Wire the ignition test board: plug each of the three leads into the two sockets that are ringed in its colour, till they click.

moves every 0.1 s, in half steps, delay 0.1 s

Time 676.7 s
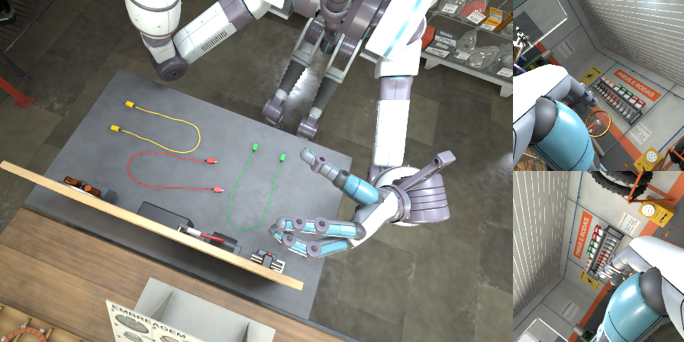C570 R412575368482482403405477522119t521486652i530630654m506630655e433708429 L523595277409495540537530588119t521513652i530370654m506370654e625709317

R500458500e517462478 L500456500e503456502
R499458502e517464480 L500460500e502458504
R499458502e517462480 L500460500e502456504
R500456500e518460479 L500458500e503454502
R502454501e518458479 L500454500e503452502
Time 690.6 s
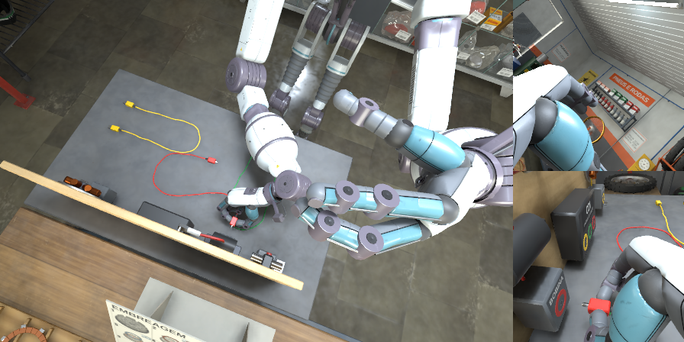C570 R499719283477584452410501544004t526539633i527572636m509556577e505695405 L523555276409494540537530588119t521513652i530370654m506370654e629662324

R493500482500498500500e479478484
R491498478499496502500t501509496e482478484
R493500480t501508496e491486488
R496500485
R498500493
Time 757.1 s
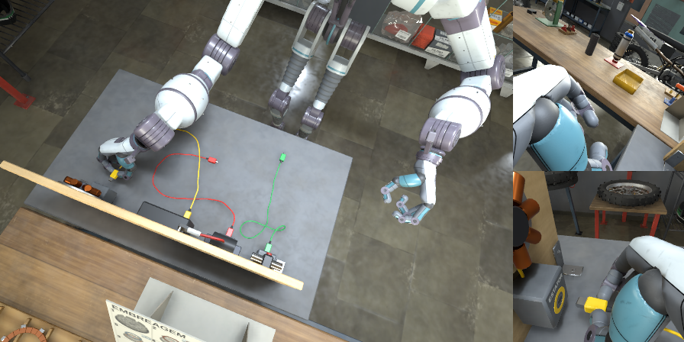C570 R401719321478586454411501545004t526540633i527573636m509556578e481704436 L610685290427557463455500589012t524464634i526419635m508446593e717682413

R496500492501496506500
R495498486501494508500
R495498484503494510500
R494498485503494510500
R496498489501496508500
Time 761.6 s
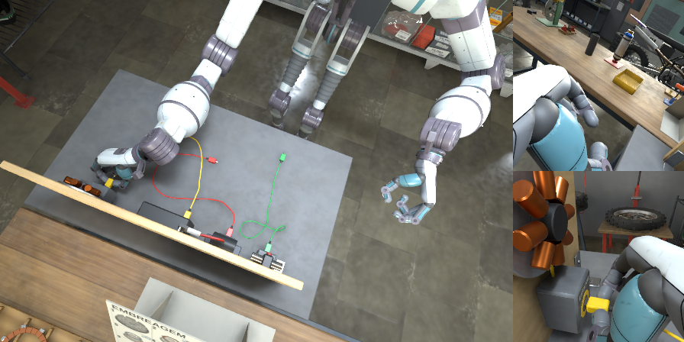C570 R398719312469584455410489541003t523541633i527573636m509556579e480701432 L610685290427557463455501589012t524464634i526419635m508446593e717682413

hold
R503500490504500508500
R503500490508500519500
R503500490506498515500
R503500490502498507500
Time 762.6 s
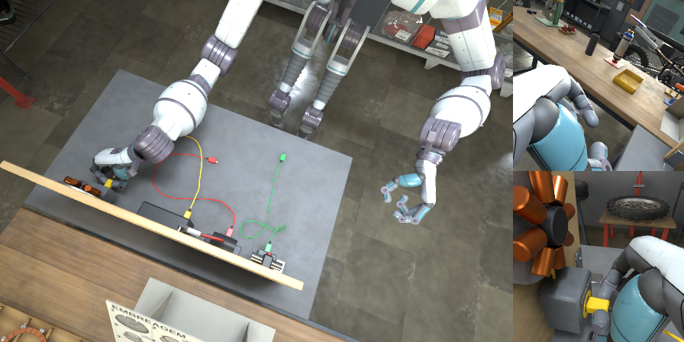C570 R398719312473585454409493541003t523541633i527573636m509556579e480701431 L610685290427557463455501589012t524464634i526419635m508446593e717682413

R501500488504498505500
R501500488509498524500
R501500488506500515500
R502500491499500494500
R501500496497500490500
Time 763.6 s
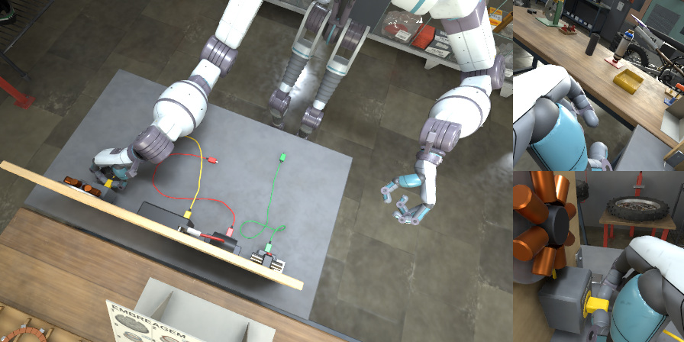C570 R398719312472585455409492541003t524541633i527573636m509556579e480701431 L610685289427557463455500589012t524464634i526419635m508446593e718682413

hold
Rt504523488i505478487
Rt503519490i504482489m500501499
Rt503515493i503485492m500501497
Rt502510495i502490495m500501498
Rt501503499i501496499m500499501
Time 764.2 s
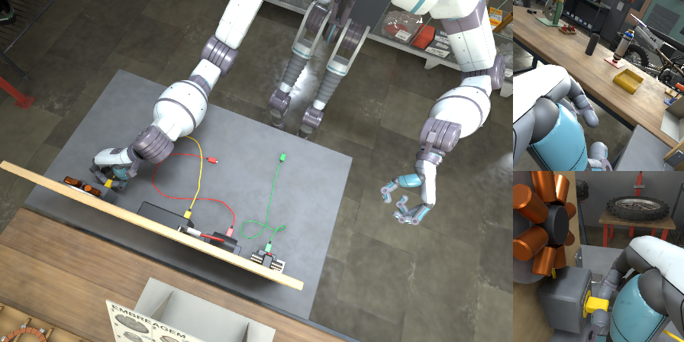C570 R398719312472585455409492541004t524541633i527573636m509556577e480701431 L610685290427557463455500589012t524464634i526419635m508446593e717682413

Rt500499500i500500501
Ri500501500
hold
Rt500499500i500501499
Rt500497500i499502500
Rt500493501i499507499m500499504
Rt500495500i499507499m500499507
Rt500498499i499504499m500500507
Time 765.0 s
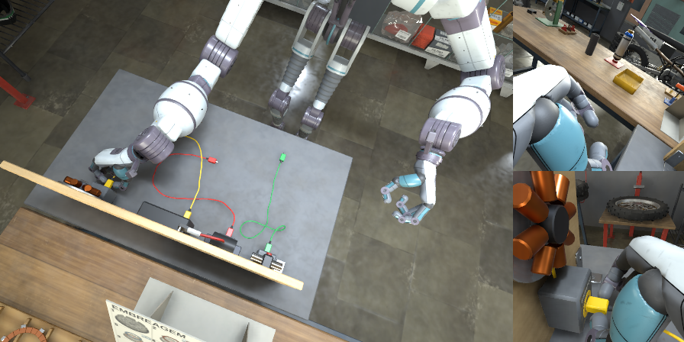C570 R398719312472585455409492541012t524535634i526580636m509555580e480701431 L610685290427557463455500589012t524464634i526419635m508446593e717682413

Rt500501499m500500508
Ri500499500m500500507
Rt500501500m500500506
hold
hold
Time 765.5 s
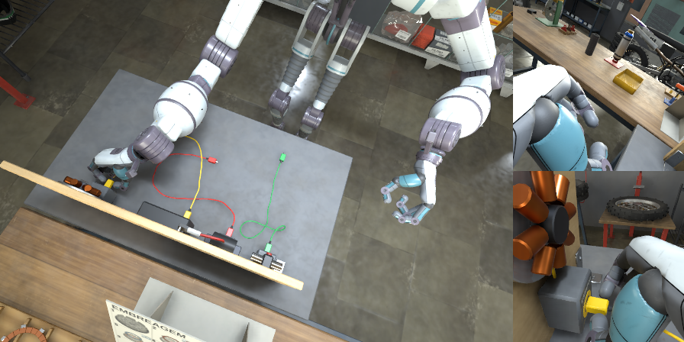C570 R398719312472585455409492541013t524535633i526581635m509554592e480701431 L610685290427557463455500589012t524464634i526419635m508446593e717682413

R500496503t500499500i500501500
R502492507498500499500e493502510
R506484515496500499500
R514476525493498502500
R524468538486494505500
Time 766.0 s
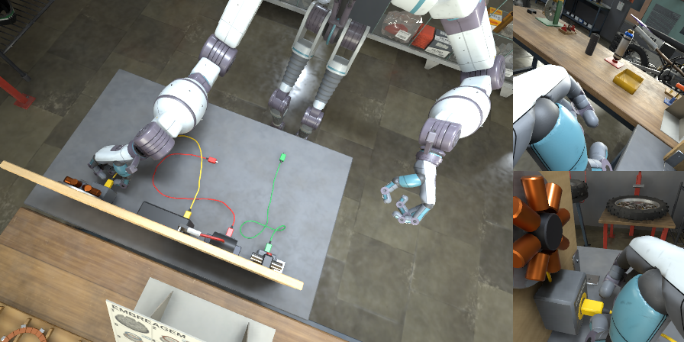C570 R399716314472584453409493541014t524534633i526582635m509554592e479702433 L610685290427557463455500589012t524464634i526419635m508446593e718682413

R534466545481488506500
R546470545478476503500
R560476537479464502500e500532610
R572486524482454501500e487520613
R579496512487446500500e476506605
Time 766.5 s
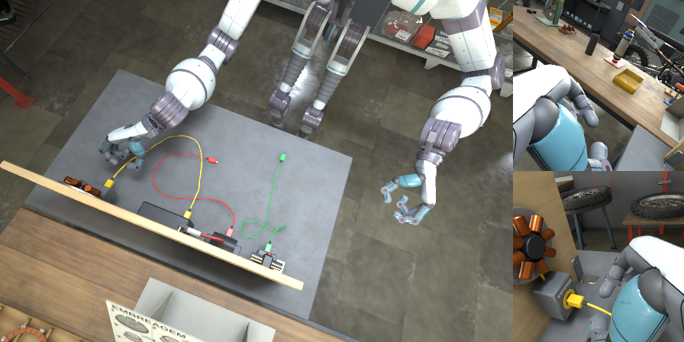C570 R411708324481573435403495522014t524534633i526582635m509554592e482711454 L610685290427557463455500589012t524464634i526419635m508446593e718682413

R582502504491440498500e462494597
R582502501492438497500e449480592
R582502501491438496500e437468583
R582502501492438494500
R582504501493438492500
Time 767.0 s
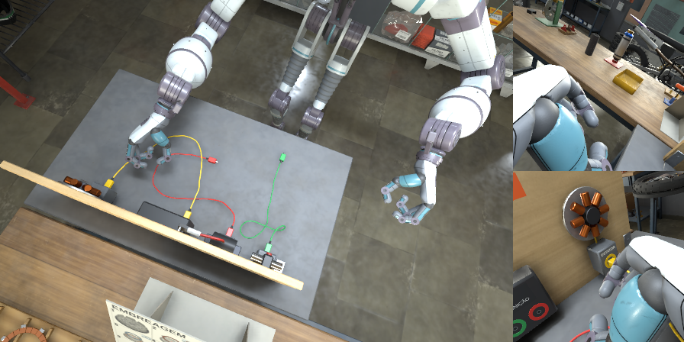C570 R435707324519568429405495470014t524534633i526582635m509554592e471708479 L610685290427557463455500589012t524464634i526419635m508446593e718682413

R580500500493438492500
R580502500493438492500
R579502502493438492500
R579502502496440492500
R574502501498442493500
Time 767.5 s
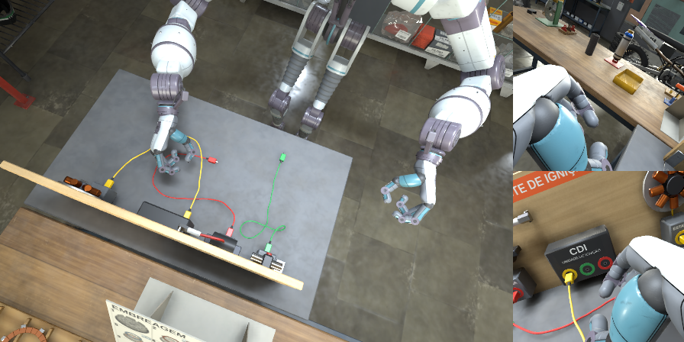C570 R459708325557563448436495424014t524534633i526582635m509554592e450692489 L610685290427557463455500589012t524464634i526419635m508446593e718682413

R576502499499442494500
R580502497501440496500
R584500498501438498500
R585500497500438500500
R585502497500438503500
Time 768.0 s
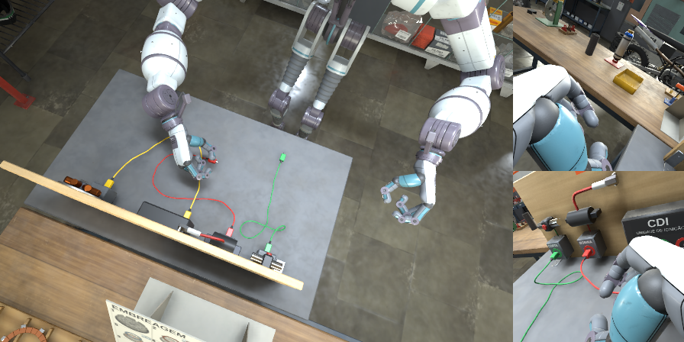C570 R482708326577562485484496401014t524534633i526582635m509554592e442683477 L610685290427557463455500589012t524464634i526419635m508446593e717682413

R587504498500438503500
R587504498502438504500
R587504498502440504500
R588502496500440503500
R590502497499438504500
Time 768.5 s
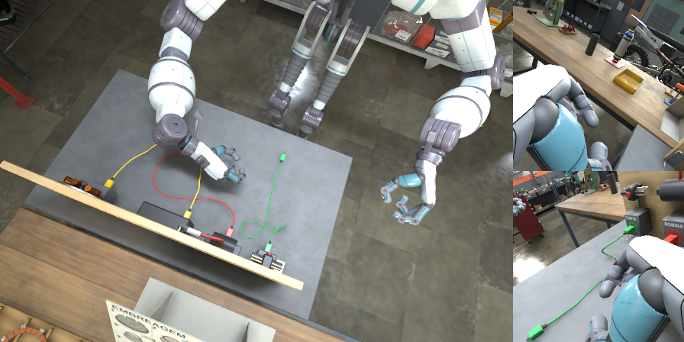C570 R506710328571565528539497408014t524534633i526582635m509554592e448685452 L610685290427557463455501589012t524464634i526419635m508446593e717682413

R590502497499438504500
R588504499499440504500
R586510502498442506500
R581516506495448506500e549482414
R569526512494460505500
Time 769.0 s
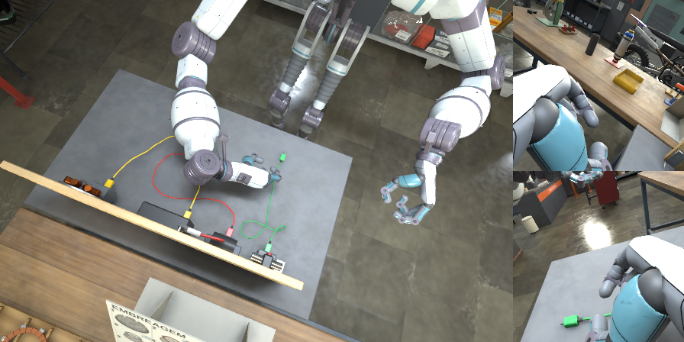C570 R528712330544568559581498442014t524534633i526582635m509554592e461683424 L610685290427557463455500589012t524464634i526419635m508446593e717682413

R551532516492470507500
R531532518494482505500
R516526515493494502500
R506518509496500502500
hold
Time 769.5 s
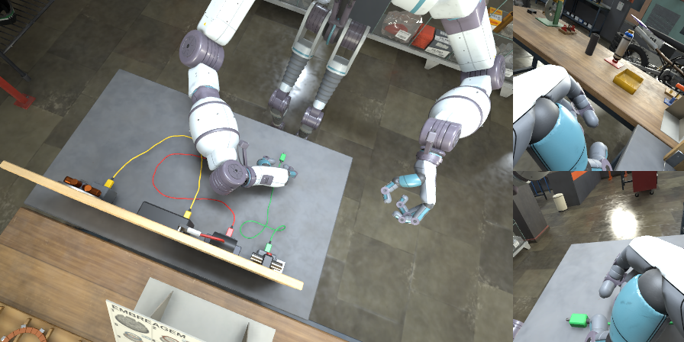C570 R538720334529573561591499459014t524534633i526582635m509554592e467683417 L610685290427557463455500589012t524464634i526419635m508446593e717682413

hold
hold
R507508510
R513518522
R521530536500502500500
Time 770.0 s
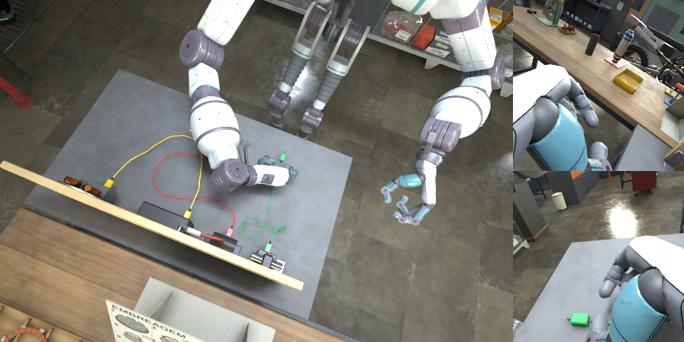C570 R539721336529574561591499458014t524534633i526582635m509554592e467684418 L610685289427557463455500589012t524464634i526419635m508446593e717682413

R524536541
R520538533
R511534518
R505526506
R502520501
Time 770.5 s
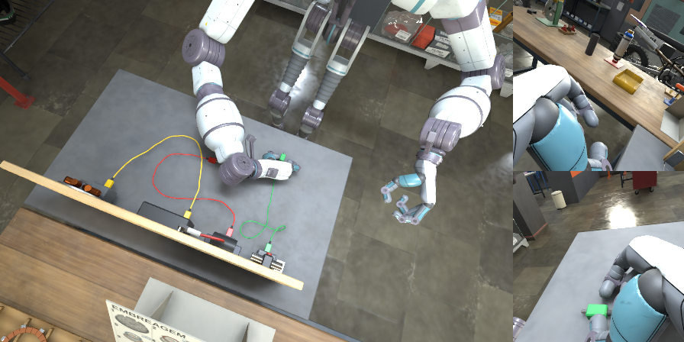C570 R543730343529574561591499458014t524534633i526582635m509554592e468689425 L610685290427557463455500589012t524464634i526419635m508446593e718682413

R500510500
hold
Rm500500501
Rt498499501i499501501
R500506503t499501501i500499501
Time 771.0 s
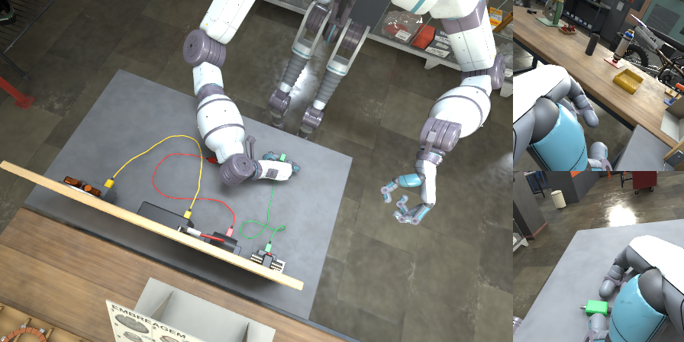C570 R544731343529574561591499458014t525534633i526582635m509554593e469690425 L610685290427557463455500589012t524464634i526419635m508446593e717682413

R500504503t499504501i500496501
Ri500495500
Rt499504500i501495500
Ri501495500
Ri500495500
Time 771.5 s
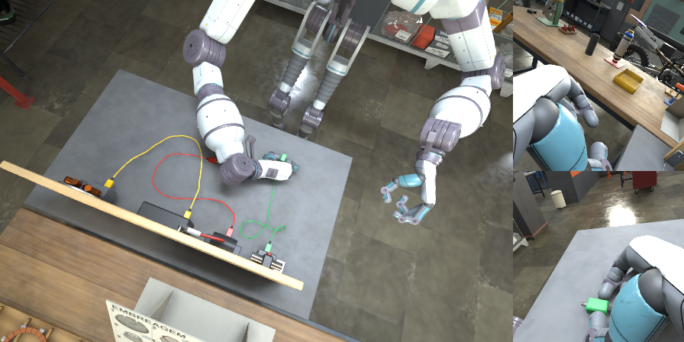C570 R543731343529574561591499457008t526537633i527577635m509554593e468690425 L610685290427557463455500589012t524464634i526419635m508446593e717682413

Rt498502500i500495500
Rt498498500i500499500
R500504500t499506498i501493497m500500498
R500500500t500513494i502487493m500499496
R498494499t501518492i504483491
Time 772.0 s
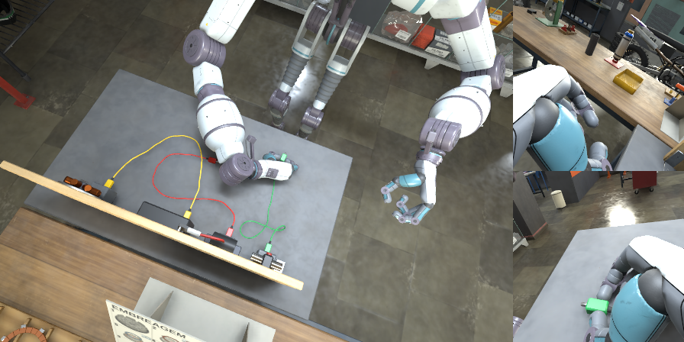C570 R544731343529574561590499457005t526538633i527572635m509555592e468690425 L610685290427557463455500589012t524464634i526419635m508446593e717682413

R489480494t501516493i503485492m500500496
R477464488t500512496i499488494m500500496e482480491
R463456480500506500500t501508497i494493497m500500496e473474492
R451456476502512501500t501508497m500500496
R442460474503524502500m500500496 L500500500
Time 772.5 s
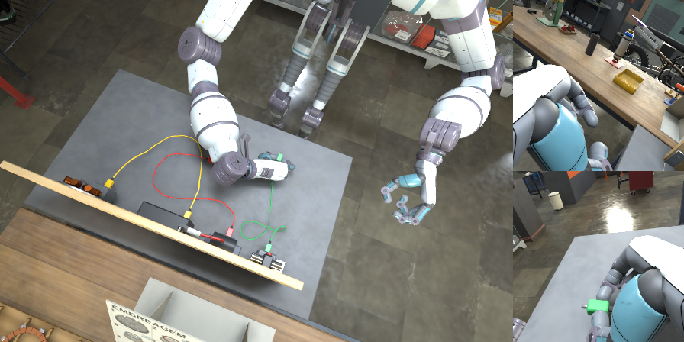C570 R538723340531574560589499455003t524539633i527572636m509554586e465687424 L610685290427557463455500589012t524464634i526419635m508446593e718682413

R439468474502534504500m500500496
R442480477502546507500t502509497i501491495m500500496
R447488480504554505500
R449492484504556505500t502511496i502489494m500501498
R451492486505556506500t502513495i502487493m500502498
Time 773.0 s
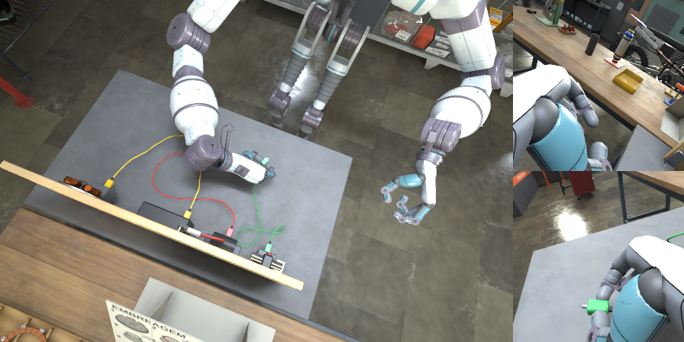C570 R523717333549574547565505424003t524540633i527572636m509554580e455684434 L610685290427557463455500589012t524464634i526419635m508446593e718682413

R452494484506558505500t502514494i502486492
R452494484505558504500t503516493i503484491
R452494484505558504500t503518492i504482490
R454492485508558503500
R454494485508558503500
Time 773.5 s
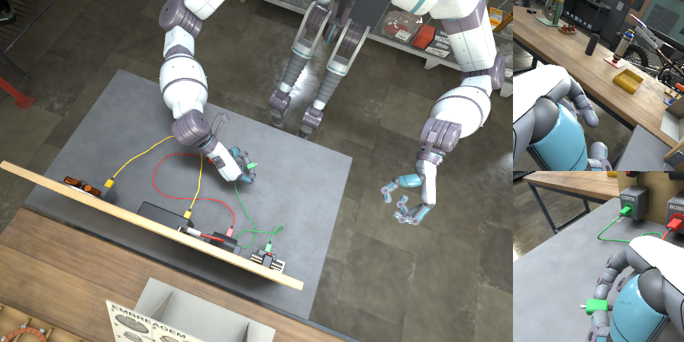C570 R510714327564574521518512402004t523540633i528572636m509556578e447683452 L610685290427557463455500589012t524464634i526419635m508446593e718682413

R454494485506558502500
R455496484507558500500
R455494484507558500500
R455496484507558500500
R456498485506558499500
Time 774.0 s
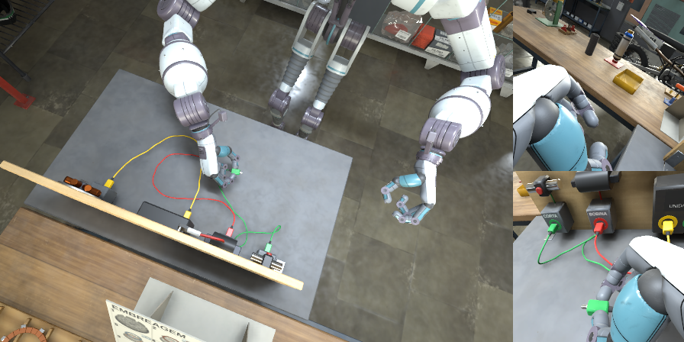C570 R497712322567574490466519408004t523540633i527572636m509556578e444683463 L610685290427557463455500589012t524464634i526419635m508446593e718682413

R456500485507558498500e519522512
R456502485507558498500
R456504482507558498500
R458506483507558498500
R459504482505558496500
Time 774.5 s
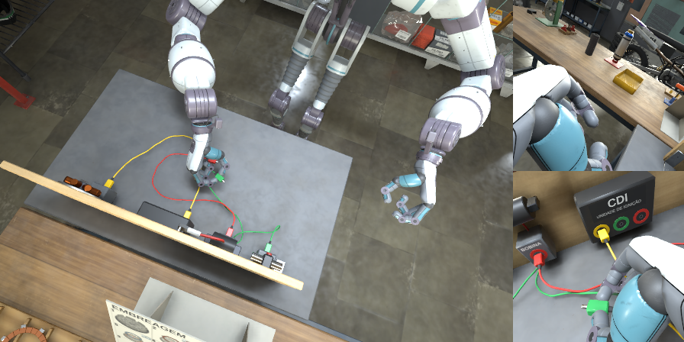C570 R484712316557573461425527440004t523540633i527572636m509556578e449690466 L610685290427557463455500589012t524464634i526419635m508446593e718682413

R459502482505558496500e542532471
R459504482506558495500e542530464
R457504480505558494500e547528458
R459506482504558495500e550528453
R459504482504560495500e550522447
